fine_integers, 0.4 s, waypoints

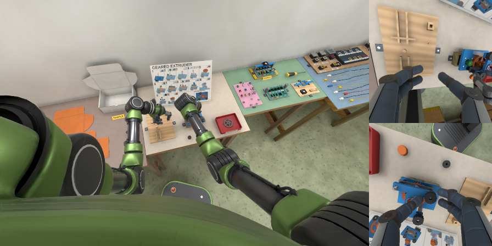R 550 68 118, -3 2 -100, -74 67 4, 27, tips 0 -23 146, 12 22 147, -12 22 147. L 492 232 137, 11 -22 -97, 43 -87 24, 29, tips 0 24 145, 12 -23 146, -12 -23 146. Base. Head 13 63. Camera 95 16 962, 44 10 -89, 22 -98 0
54952,6807,11835,12721,-28535,-482,2740,0,-2261,14555,1151,2179,14673,-1152,2200,14667,49180,23202,13697,28267,6591,817,2937,0,2371,14548,1151,-2290,14647,-1152,-2262,14645,0,0,0,2234,11041

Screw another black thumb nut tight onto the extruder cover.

54944,6737,11753,24727,-18957,-279,2689,0,-2107,14556,1151,2024,14675,-1151,2061,14671,49195,23200,13693,28271,6592,821,2890,0,2363,14552,1151,-2277,14653,-1152,-2273,14640,-6,-5,0,2234,11041
